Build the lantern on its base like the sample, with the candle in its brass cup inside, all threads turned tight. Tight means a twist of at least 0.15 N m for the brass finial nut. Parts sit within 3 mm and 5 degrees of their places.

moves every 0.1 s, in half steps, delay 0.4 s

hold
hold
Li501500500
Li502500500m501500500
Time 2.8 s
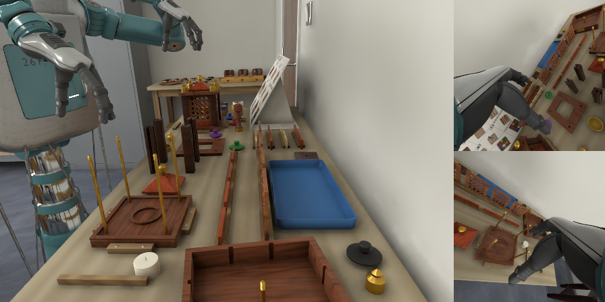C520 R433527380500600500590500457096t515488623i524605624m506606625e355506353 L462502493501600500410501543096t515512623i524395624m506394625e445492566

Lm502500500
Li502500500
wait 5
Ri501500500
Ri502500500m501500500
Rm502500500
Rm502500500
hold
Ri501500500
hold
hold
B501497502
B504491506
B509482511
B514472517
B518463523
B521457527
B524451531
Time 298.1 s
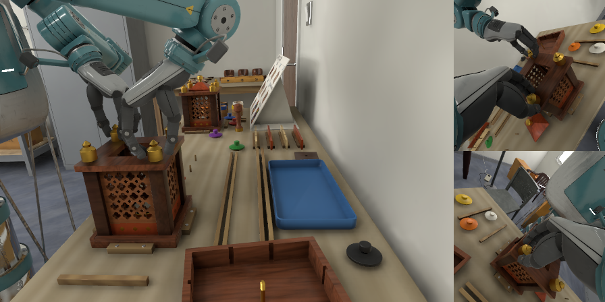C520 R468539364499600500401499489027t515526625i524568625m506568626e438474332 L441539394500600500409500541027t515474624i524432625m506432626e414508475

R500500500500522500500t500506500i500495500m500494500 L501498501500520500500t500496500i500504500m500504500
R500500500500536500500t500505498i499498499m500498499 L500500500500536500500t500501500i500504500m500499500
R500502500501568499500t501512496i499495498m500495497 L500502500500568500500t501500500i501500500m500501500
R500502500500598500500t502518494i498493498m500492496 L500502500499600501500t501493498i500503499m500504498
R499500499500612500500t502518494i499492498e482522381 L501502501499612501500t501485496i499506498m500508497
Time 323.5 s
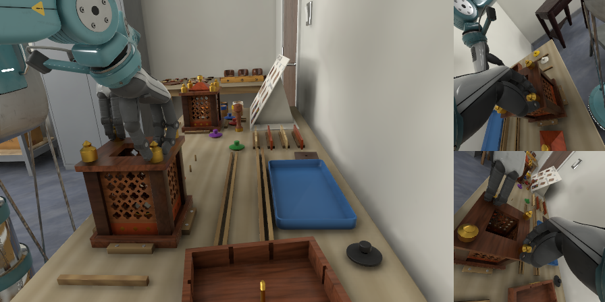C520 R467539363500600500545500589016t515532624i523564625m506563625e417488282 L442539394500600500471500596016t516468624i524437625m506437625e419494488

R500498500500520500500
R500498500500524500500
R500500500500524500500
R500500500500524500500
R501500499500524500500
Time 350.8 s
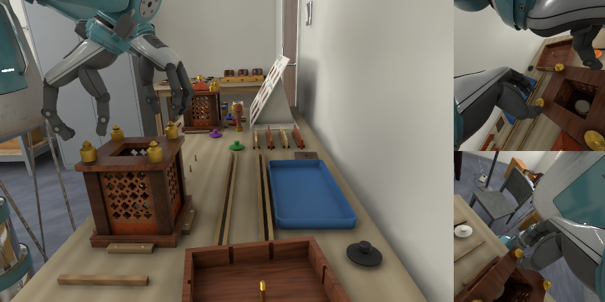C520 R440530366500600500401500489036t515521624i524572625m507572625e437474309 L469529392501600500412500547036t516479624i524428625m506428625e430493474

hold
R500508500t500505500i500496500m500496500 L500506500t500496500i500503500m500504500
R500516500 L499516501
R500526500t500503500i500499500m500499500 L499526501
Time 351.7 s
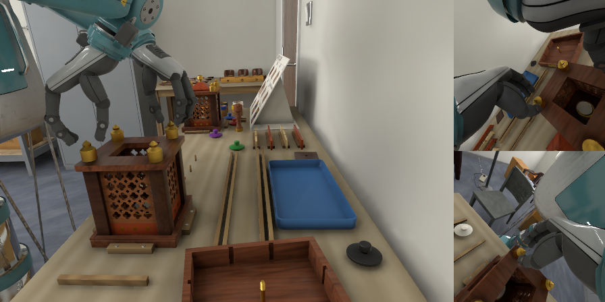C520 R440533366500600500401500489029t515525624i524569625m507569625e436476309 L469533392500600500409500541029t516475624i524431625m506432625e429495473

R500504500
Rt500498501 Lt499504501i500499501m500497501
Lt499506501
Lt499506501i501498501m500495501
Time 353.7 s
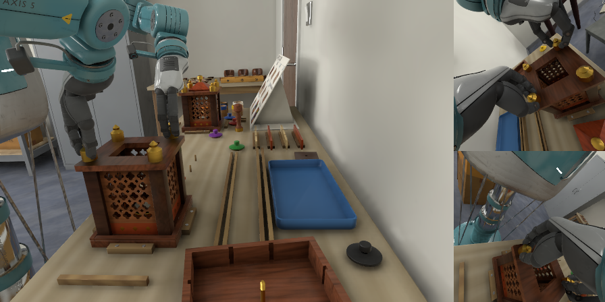C520 R440538366500600499444501583017t515532624i524563625m507564625e424482286 L470539392500600501493499600017t515469624i525437625m507437624e436479478

R500502500500618500500 L500498500500616500500
R501500501499620499500 L500498500501618499500
R503500500501614499500 L500498500501612499500
R503500500501598499500 L500496500501596499500
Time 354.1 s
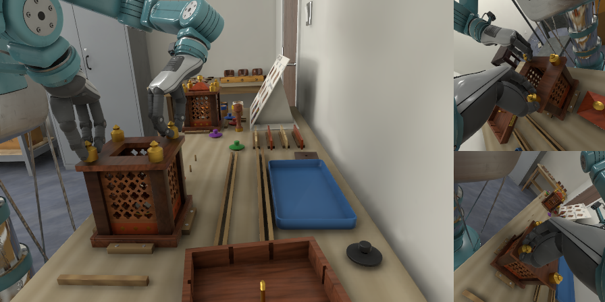C520 R439538366500600499512501599017t515531624i524563625m507564625e412488276 L470539392500600500562500579017t515469624i525437626m506437624e443478462

R503500500499574499500 L500496500500572500500
R503500500499540499500 L500498500500538500500
L503498500501512499500
L503498500501502499500
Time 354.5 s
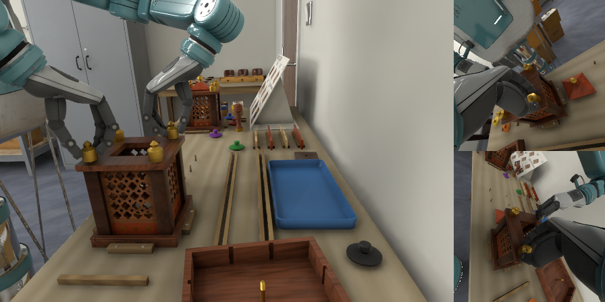C520 R439538366500600500581500558017t515531624i524563625m507564625e401504282 L470539392500600500600500508017t515469624i525437626m506438625e446475437

hold
hold
R501498499499494501500t503515495i499492497m499493497 L500496500500496500500t501486496i498509497m500505498
R501498499499488501500t501506498i499497499m500497499 L500496500500490500500t500494498i499504499m500502499
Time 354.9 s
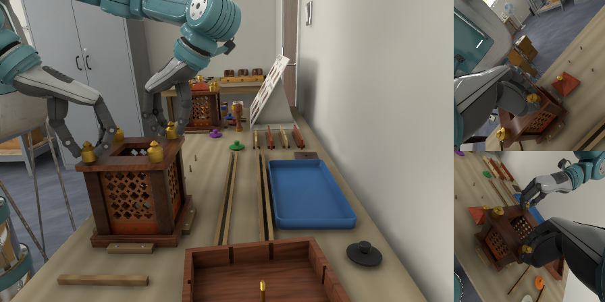C520 R439538366500600501596500527017t515531624i524563625m507564625e399511290 L470539392500600500597500476017t515469624i525438626m506438624e445474429

R503498500499478499500t500499500i500501500m500501500 L501496501500478500500t500501500i500499500m500499500e505494517
R503500500500462497500t499499500 L500498500500462500500i500499500m500499500
R501502499500430500500t499499500i500502500m500502500 L500500500500430497500t501502500i500498500m500499500
R501504499499400501500t499499500i500503500m500503500 L500504500499402499500t501502500i500498500m500499500
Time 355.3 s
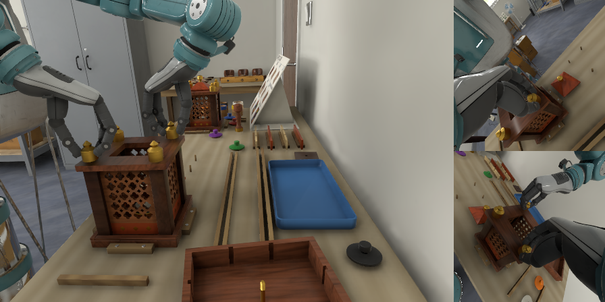C520 R439538366500600500596500529017t515531624i524563625m506564625e399511290 L470539392500600500597500477017t515469624i524438626m506438625e445474429

R500502500499384501500t499498500i500503500m500503500 L501502501500386500500t501503500i500497500m500497500e493522616
R500500500501382501500m500501500 L500502503499384501500t500501500
R501498499503384503500 L499500501499384501500m500499500e473514621
R503498500503386503500t500499500 L499500501497386500500i500498500
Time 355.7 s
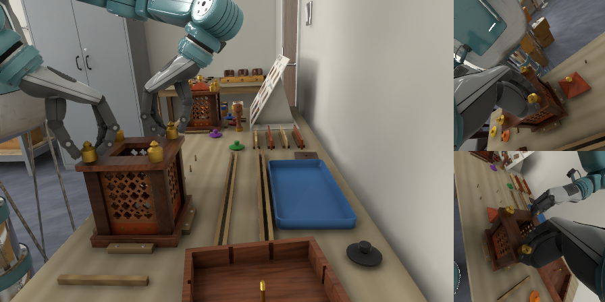C520 R440539366500600499579500562022t515529624i524565625m507565625e400506283 L470538392501600501599499514021t515472624i525435626m506436625e446474436

R503496503503392500500t500499500m500501500 L499502501499392499500t500501500m501500500
R501498501503398500500 L499502501499398499500i499500499m501499500
R500498500501402501500 L497502500500402500500
R500500500500404500500 L496500499499406501500e468520545
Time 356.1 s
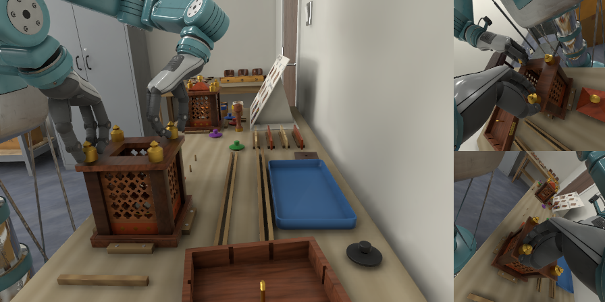C520 R440539365500600499508501600025t515527624i524567625m507567625e410491276 L470538392500600501557499582025t515473624i525433626m506433625e443478460

R501500501500404500500 L494500497497406500500e456560524
R501500501499398499500 L497502497499398499500e445594498
R501498501499392499500 L503500500500390497500
R500500500500400500500 L504500501499396499500
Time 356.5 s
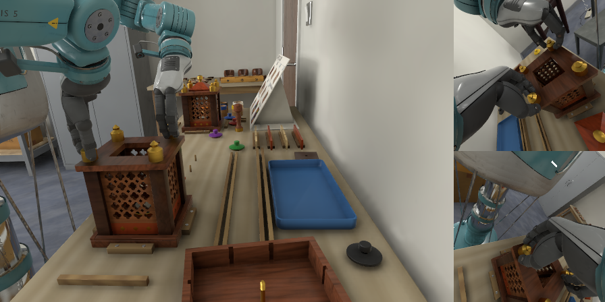C520 R440538366500600500439500580026t515526624i524567625m507568625e421487286 L470539392501600502488498599026t515474624i524432625m506433625e437478477

R500500500500418500500e528478563 L503498500499416499500
R500500500499452499500 L501500499501450499500
hold
hold
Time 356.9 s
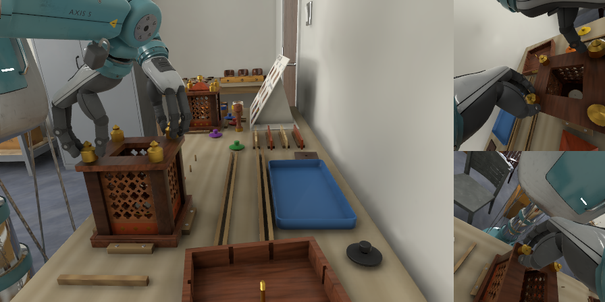C520 R440538366500600500402500518026t515526624i524567625m507568625e431484302 L469538392500600500425500566027t515474624i524432625m507432625e428493478

L499502501500500500500
R500500500500500500500
hold
R500500500500502500500t500505500i500495500m500496500 L501500501500502500500t500496500i500504500m500504500
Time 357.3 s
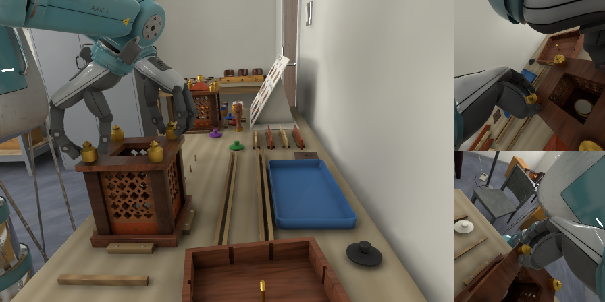C520 R440538366500600500401500489026t515526624i524567625m507568625e434481310 L469538392501600500409500541027t515474624i524432625m507432625e426499472

R500500500500506500500 L501498499501506501500
R500500500500516500500i500495500m500496500 L501498499501516501500m500504500
R500500500500528500500t500499500m500496500 L500500500500528500500t500501500i500504500m500505500
R500502500500536500500t501504499m500499500 L500502500500534500500m500499500
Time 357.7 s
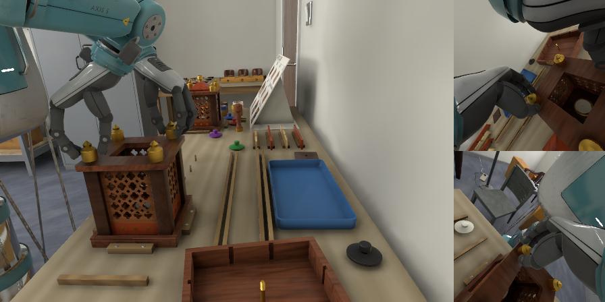C520 R440538366500600500401500489026t515526624i524567625m507568625e434481310 L469538392501600500409501541027t515474624i524432625m507432625e426499472

R500502500500538500500t502512497i499495498m499496498 L500502500500538500500i500502500m499500500
R503500500500538500500t503519494i498492497m499493497 L500502500499538501500t500492498i499502499m500503498
R500500500500536500500t503519494i498491497m499492497e490500470 L500500503499538501500t501485496i499505498m500507497
R500500500501536501500i498489497m500491497 L499500501500538500500t501489498i499504499m500505499
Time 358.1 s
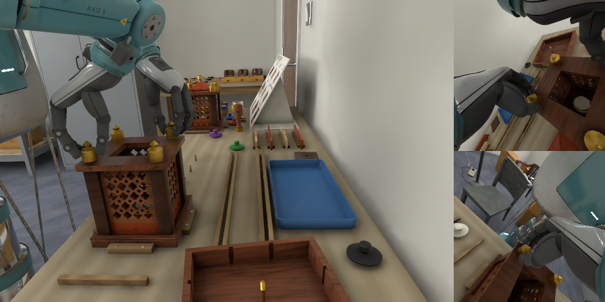C520 R440538366500600500400500503020t514529625i524563626m507564625e434481308 L470538392501600500415500553021t515472624i524437625m507437625e426497474

R500500500501538501500 L500500500500538500500t500489497i499505498m500505498
R500500500500538500500t502515495i498491497m500493497 L500500500500536500500t500489497i499506498m500506498
R500500500500534500500t501512497i498493498m500495498 L500500500500534500500t500488497i499507498m500507498e515472507
R500500500501532499500 L501498501500532500500e520466506
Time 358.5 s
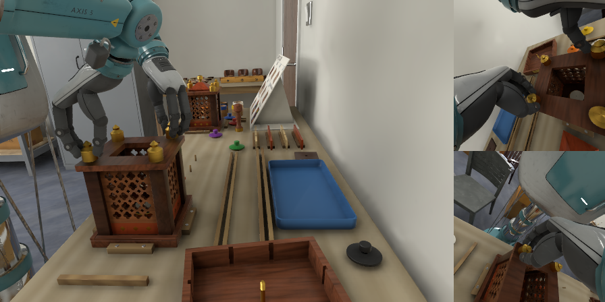C520 R440538366500600499404500530017t515532624i524563625m506564625e431483302 L469539392500600500433500574018t516470624i524437625m506437625e427493478

R500500500501532499500 L501498501499532501500e520464503
R500500500500532500500 L501500501499530501500e520466500
R501500501500530500500 L501500501500530500500e520468497
R501500501500530500500 L501500501500532500500e518472493
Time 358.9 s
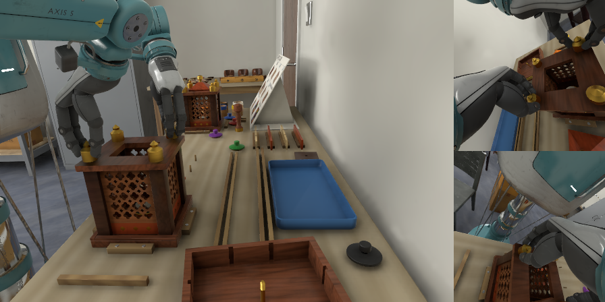C520 R440538366500600500415500553017t515531624i524563625m506563625e429484296 L469539392501600501454500589018t516470624i524437625m507438625e429489480

R500500500500530500500t502514496i499492498m500494498 L501500501500532500500t500487496m499507497e517474492
R500500500500532500500t502516495i499491497m500493497 L501500501500530500500t500485496i499508498m499508497
R501500501500532500500t502513496i499492498m500494498 L501500501500530500500t500483495m499509496
R501500501500530500500 L501498501500532500500t500482494i499509497
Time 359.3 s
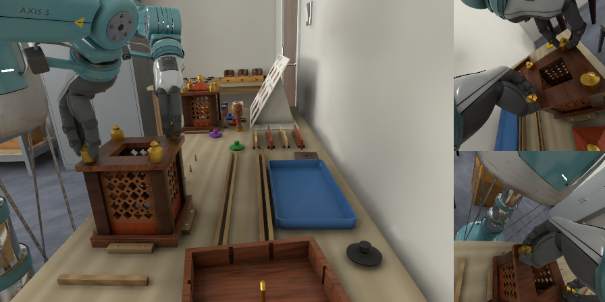C520 R440538366500600500429500571017t515531624i524563626m506564625e425485291 L469539392500600500475500597018t516470624i524437625m507438625e434482480

R500500500500530500500 L500498500500532500500
R500500500500530500500 L501500499500530500500
R500500500501530499500 L501498499500530500500t499485495i498508497m500508496
R500500500501530499500 L500498500500530500500t498488496i499507498m500507497
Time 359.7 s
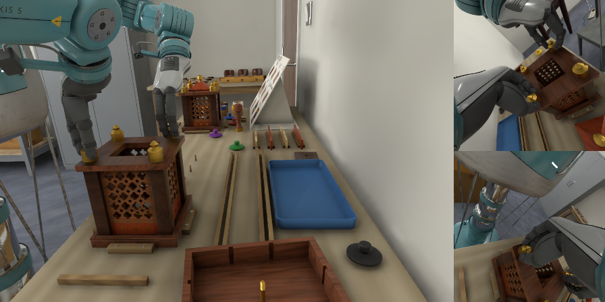C520 R440538366500600500447500585017t515531624i524563626m506564625e422485286 L469539392500600500497500600017t516470624i524437625m506438625e436478478

R500500500500542500500e482496476 L501498499500544500500
R500500500500572500500e464510468 L503498500501572499500t498488497m500506498
R500500500500590500500e441542474 L503498500500590500500i499506498
R500500500503576500500e444552488 L501498499500574500500t499486496i498507498m500508497
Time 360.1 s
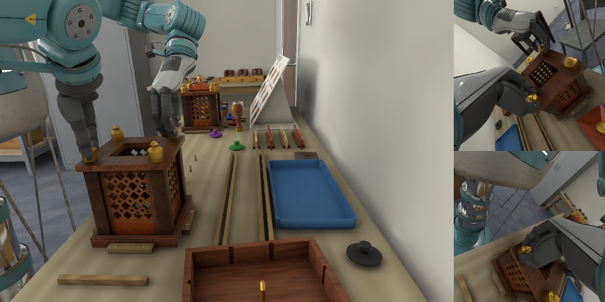C520 R440538366501600500467500594017t515531624i524563626m506563625e419486282 L469539392500600500519500598017t516470624i524437625m506438625e438479474

R503500500501552501500t502515495i498491497m500493497 L501498499500552500500t500484495i498508497m500509496
R501500501500540500500t502516495 L503498500501540499500t500482494i498509497m500509496
R500500500500538500500t502513496i498493497m500495497 L503498500501538499500
R500500500500538500500t502515495i498492497m499494497 L501498499501538499500
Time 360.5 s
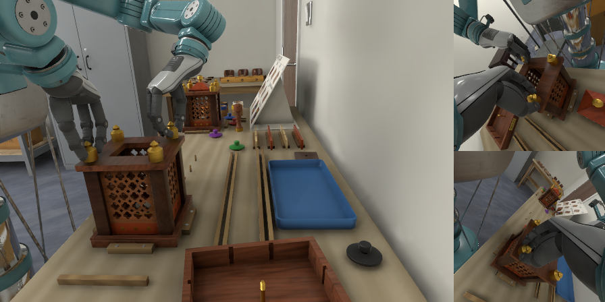C520 R440538366500600500516500599017t515531624i524563626m506564625e411489276 L470539392500600500564500577018t516470624i524437625m506438625e442479463

R501500499500538500500 L500498500500538500500
R503500500500538500500 L500498500500538500500
R503500500500538500500m500494498 L501498499501538499500
R501498499499538499500t502517495i498491497m500493498 L501498499503538500500
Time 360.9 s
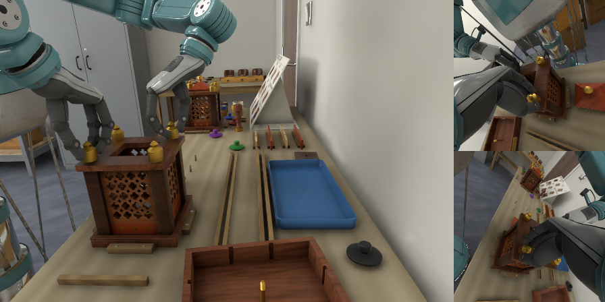C520 R439538366500600500544500590017t515531624i524563625m507564625e405495276 L470539392500600500584500555017t516469624i524437625m506438625e445478453

R501498499499538499500t502519494i498490497m500493497 L500498500501538501500e503484458
R501500499500540500500 L500498500500538500500
R503500500500542500500 L501498499500542500500
R501500501500554500500 L501498499500554500500
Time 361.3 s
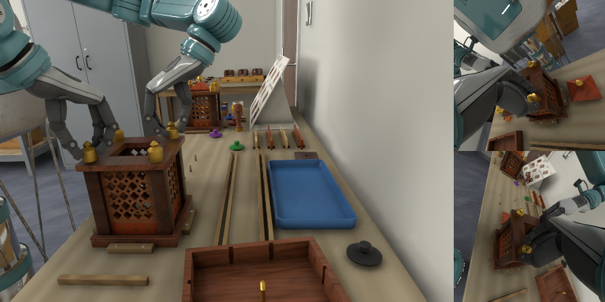C520 R439539366500600500567500574017t515531624i524563625m506563624e402500278 L470539392500600500595500530017t516469624i524437625m506438625e446477445

R500500500499562499500 L501498499501562499500
R500500500500544500500 L501498499501544499500
hold
Rt501512497i499493498m500496499
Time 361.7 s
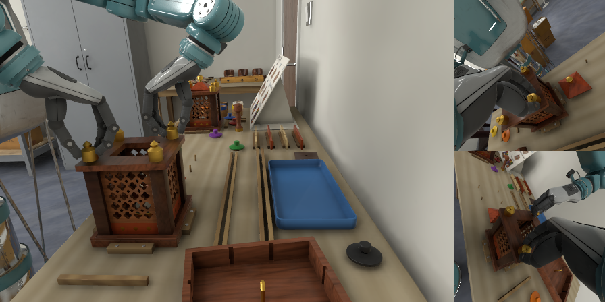C520 R440538366500600500586500551017t515531624i524563625m506563624e400506283 L470539392500600500600500501017t515469624i524437625m506438625e446474436

Rt501514496i499492497m500495498 L501498501500500500500
Rt501516495i498491497m500494498
Rt501518494i498490497m500493497
R501498499499498499500t501509498i499495499m500497499 L501496499500498500500t500492498i499505499m500505498
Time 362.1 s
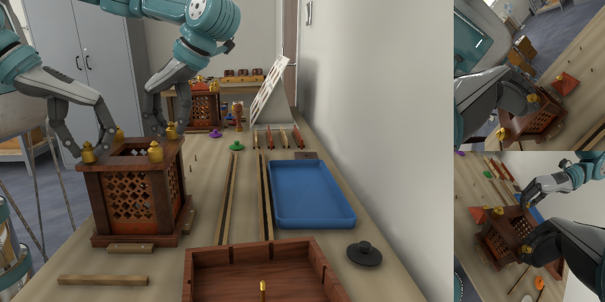C520 R439538366500600501596500528017t515531624i524563625m506563624e398512291 L470539392500600500597500476017t515469624i524437625m506438625e445473429

R501498499499494499500t500499500i501500500m500501500 L501496499500494500500t501500500i500500501m500501500
R501498499500484500500i500501500 L501496499500484500500t500501500i500499500m500499500
R500500500500472500500t500499500i500502500m500502500 L500500500500472500500t500502500i500499500m500499500
R500502500500448500500t500499500i499502500m500502500 L500502500500448500500t500502500i500498499m500499499
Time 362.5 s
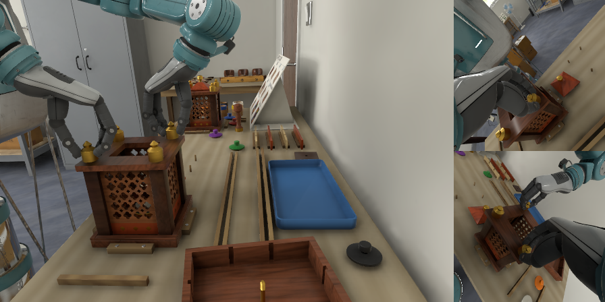C520 R439538366500600500596500528017t515531624i524562625m506563625e398512291 L470539392500600500597500476017t515469624i524437625m506438625e445473429

R500504500499414501500t500498500i500503500m500503500 L501502501500416500500t500503500m500498500e505512579
R501502499499392501500t500497500 L500502503500392500500t500502500i500498500m500498500
R501500499501384501500t500498500m500501500 L500502503500384500500t500501500i500499500
R500498500503384503500i500501500 L499500501499384499500m500498500e477516626
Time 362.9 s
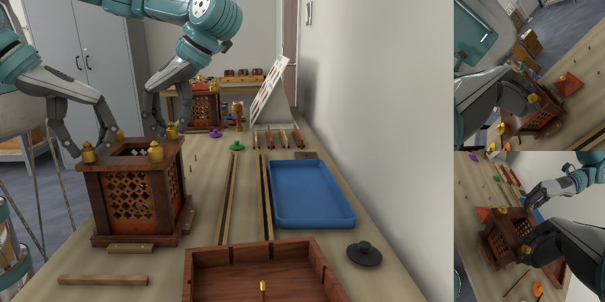C520 R440538366500600500591500542021t515528624i525564626m506565625e398510288 L470538392500600500600500491021t515471624i524435626m506435626e445474431

R500498500501386501500 L499500501499386499500
R501498501503390500500m500501501 L499502501497390500500
R501498501501396501500 L499502501497394500500t500501500
R501498501501400501500m500501500 L499502501500400500500
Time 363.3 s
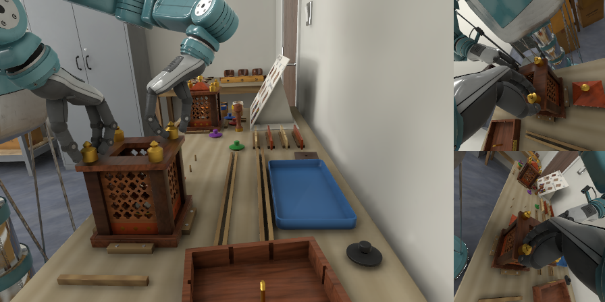C520 R440539366500600499537501593026t515526624i525567626m506567625e405497277 L470539392501600501579499561025t515473624i524433625m506433626e445477451

R500498500500402500500 L496502499500404500500e471504553
R500500500500404500500i499500500 L494500497497406500500e464536535
R501500501500400500500 L494500497497402500500e449578514
R500500503500392500500 L500500500499392499500e448596487
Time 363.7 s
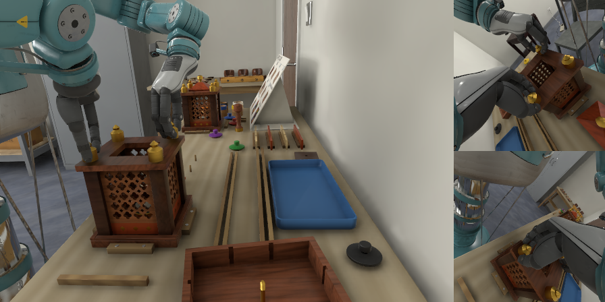C520 R440539366500600500462500593027t515526624i524567626m506568626e416488281 L470539392501600502513498599026t515474624i524433625m506432626e439479472

R500500503499394499500 L504500501500392497500
R500500500499408499500 L503500500500404497500
R501500499500436500500e522478548 L503498500499434499500
R501500499500470500500 L501500499500468500500
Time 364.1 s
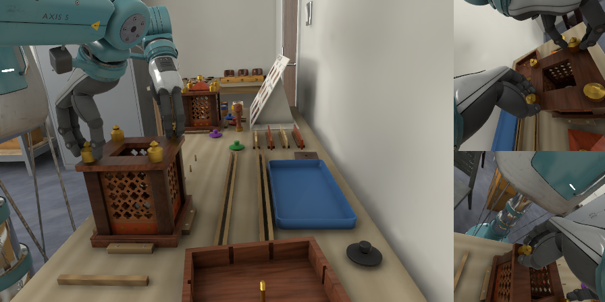C520 R440539366500600501411500545027t515526624i524568626m506568625e427486295 L469539392500600501448499585027t515474624i524433625m506432626e431486480

hold
hold
hold
R499500501500504500500t500503500i500497500m500498500 L499500501501504499500t500498500i500503500m500504499
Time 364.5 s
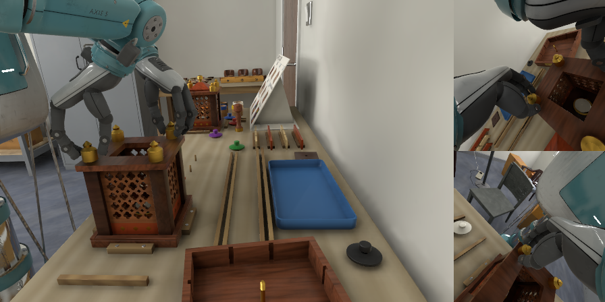C520 R440538366500600500401500490027t515526624i523568626m506568625e434482310 L469538392500600499409501542027t515474624i524433625m506432626e426499473

R499498501500510500500t500505500i500495500m500496500 L499500501500510500500t500496500i500505500m500506499
R500500500500522500500t500505500i500494500m500496500 L500500500500520500500
R500502500500536500500t500505500i500494500m500496500 L501500499501536501500t500496500i500505500m500505500
R500502500500566500500t500499500i500499500m500498501 L500502500501568501500t500498500i499502500m500501500
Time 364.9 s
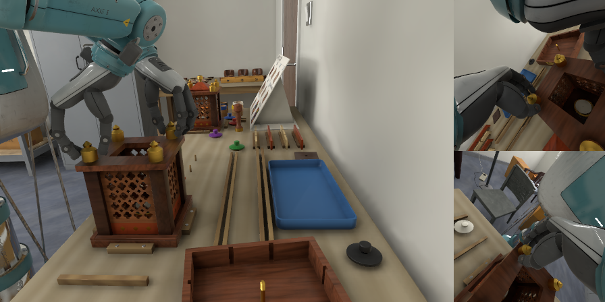C520 R440538366500600500401500489027t515526624i523567626m506568625e434481310 L470538392500600500409500541027t515474624i524433625m506432626e426499472

R501502499500594500500t501507498i499496498m500498499e470514426 L499502501500594503500t501490497i499504498m500503498
R501502499500602500500t502515495i499492497m500495497 L499502501499602501500t501483495i498508497m500506497e536424526
R501500499500598500500t503520493i498490496m500492496 L500500500499598501500t501482494i499510496m500508496e549412508
R500498500501594499500i498489497 L501498501499594501500m500509496e548426486
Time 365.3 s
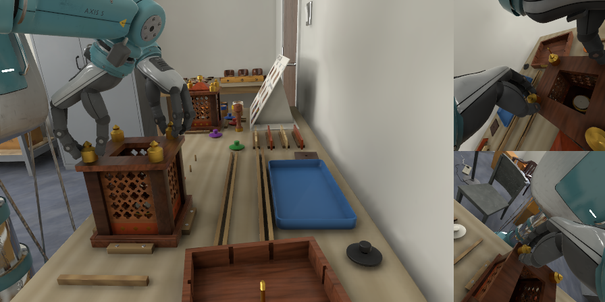C520 R440538366500600500400500510019t514529625i524563626m506564625e433482307 L469538392500600501419500559020t515472624i524437626m506437625e426497475

R500498500501594499500m499492497 L503498500499592501500m500509497
R500498500501594501500t503516495i498490497 L503498500499594501500i498510497
R500500500501602501500t503518494i498489496 L500496500499604501500
R499500501501610501500e430542460 L501496499499614501500
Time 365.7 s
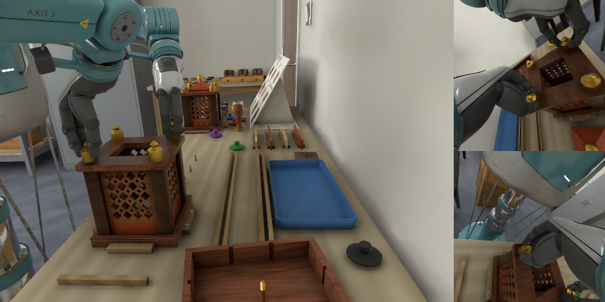C520 R440539366500600499431501572017t515531624i524563625m507564625e426485292 L469539392500600501477499597017t516469624i524437625m506437624e433483480

R499500501500616500500e421568482 L501496499500618500500
R500500500500618500500 L499496499500618500500
R500500500500618500500 L499496499501618501500
R501498499500618500500 L499496499501618501500
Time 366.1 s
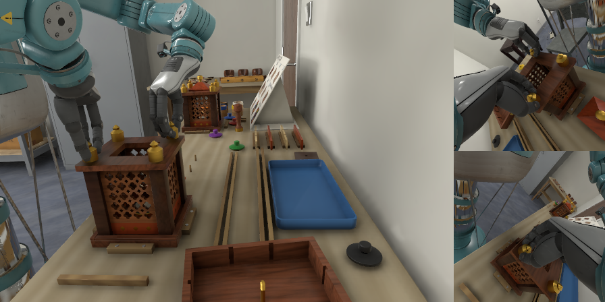C520 R440539366500600499494501600017t515531624i524563625m506563625e416487279 L470539392500600500545499589017t516469624i525437625m506437625e440479469

R503498500501606499500 L499496499503604500500
R503498500500586497500 L500496500501586499500e498478426
R503498500499552499500 L500496500501552499500
Rt502516495i498490497m500494498
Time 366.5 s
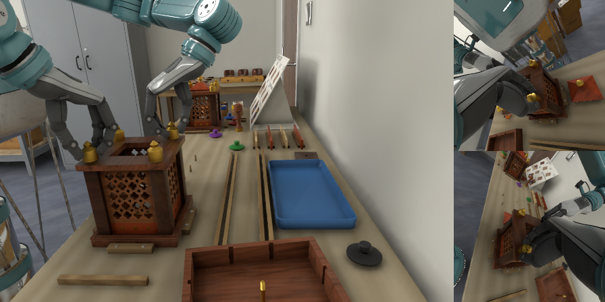C520 R439539366499600500569501572017t515532624i524563625m506563625e402500278 L470539392500600500596500526017t516469624i524437625m506437625e446477445

R501498499t502513496i498491498m500495498 L500496500501504501500
Rt502516495i498490497m500494498
Rt503517494m500493497
R500500500500500500500t503519494i498489496
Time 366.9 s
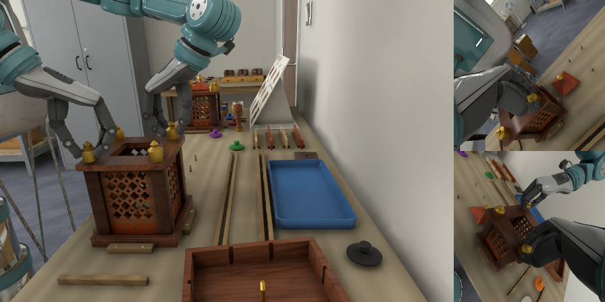C520 R439539366500600501596500528017t515531624i524563625m506563625e397512290 L470539392501600500597499476017t516469624i524437625m506438625e445473429

hold
hold
hold
R503496500499496499500t501510497i499494498m500496498 L500496500500496500500t500491498i499505499m500505498
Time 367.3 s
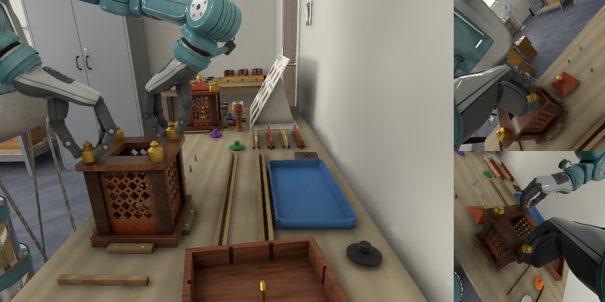C520 R440539366500600500596500528017t515531624i524563626m506563625e397512291 L470539392500600500597500475017t516469624i524437625m506437625e445473428

R503496500499490499500t500501500i500499500m500499500 L500494500500490500500t500499500i500501500m500501500
R500498500500478500500t500499500i500501500m500501500 L500496500500480500500t500501500i500499500m500499500
R500500500500462500500t500499500i500502500m500502500 L500500500499464499500t500501500i500498500m500498500
R500502500500430500500t500499500i500503500m500503500 L500502500499432499500t500502499i500498499m500498499
R500502500499402501500t500498500i500503500m500503500 L501502501500402500500t500502500i500498500m500498500e502516596
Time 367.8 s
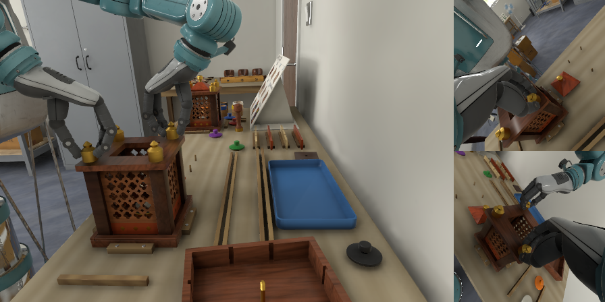C520 R439539366500600500596500529017t515531624i524563625m506563625e397512291 L470539392500600500597500477017t516469624i524437625m506437625e445473429

R501500499500386503500 L500502503500386500500i500498500m500498500
R501500499501382501500m500501500 L499502501500382500500
R501498499501386501500i500501500m500501500 L499500501499384501500m500499500e472518623
R500498500501388501500t500499500 L499500501497386500500m500499500
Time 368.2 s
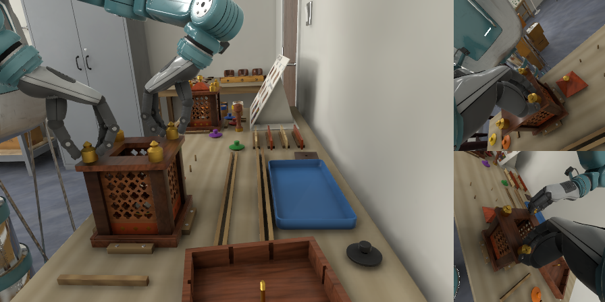C520 R440539366501600499584500555022t515528624i524565625m506565625e399507284 L470539392501600500600499504022t515472624i525435625m506435625e446474436

R501498501501392501500 L499500501499392499500t500501500i499499500
R501500501501398501500m501501501 L499502501499398499500
R500500500501402501500 L497502500499402501500
R499500501501404501500 L496502499499406501500e468520542
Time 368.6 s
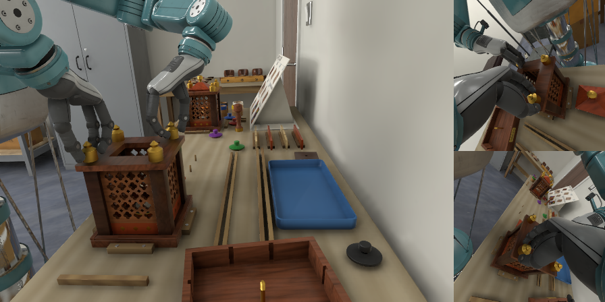C520 R440539366501600499518501598025t515527624i524567626m506567625e409492277 L470539392501600501565499576025t515473624i525433625m506433625e443478460

R499500501500404500500 L496500496497406500500e457558522
R501500501499396499500 L497502497499398499500e445592498
R501500501499390499500 L501500501500390497500
R501500501500400500500 L504498501500396497500
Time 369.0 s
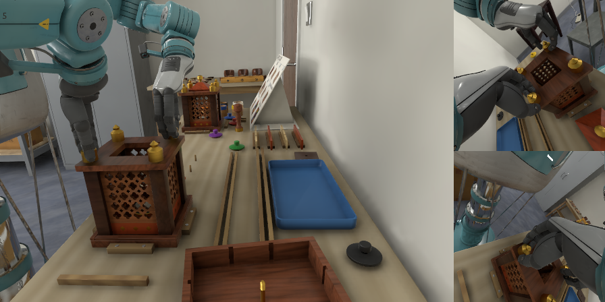C520 R440539366500600500447500585027t515526624i524568626m506568625e420488286 L470539393501600502496498600027t515474624i524432625m506433625e437478477

R500500500500420500500 L504498499499416499500
R500500500499454499500e517484534 L501500499500450500500
R500500500499482499500
hold
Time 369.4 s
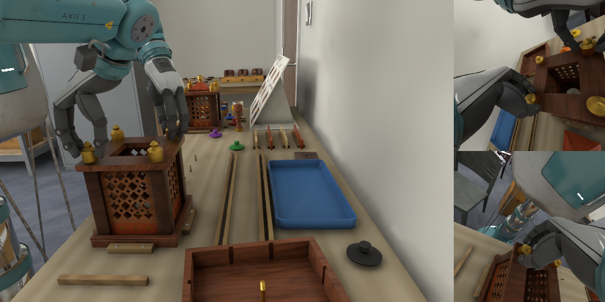C520 R440539366500600500404500527027t515526624i524568626m507568626e430485303 L469539392500600501432499573027t515474624i524432625m506432625e427493478

hold
R500500500500506500500t500503500i500496500m500496500 L500500500500504500500t500498500i500503500m500503500
R500498500500510500500t500505500i500494500m500494500e502490490 L500500500500510500500t500496500i500505500m500505500
R500500500500522500500t500505500m500494500e500492483 L500500500500522500500i500505500m500505500
